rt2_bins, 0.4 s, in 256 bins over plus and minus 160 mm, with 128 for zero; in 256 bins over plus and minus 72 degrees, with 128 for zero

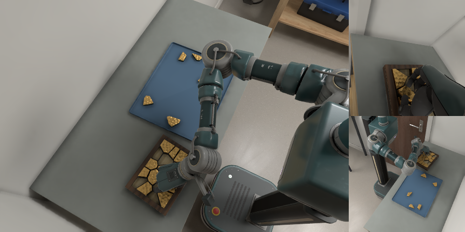R 369 195 896, 0 0 -100, 74 67 0, 11, tips 18 29 107, 18 64 108, 6 45 63, -10 43 56, -22 42 51. Base. Camera 299 309 1759, 19 -38 -91, -89 -45 0

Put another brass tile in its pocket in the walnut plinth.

0 128 128 124 128 128 128 255 128 128 128 128 128 128 128 128 128 128 128 128 128 128 128 128 128 128
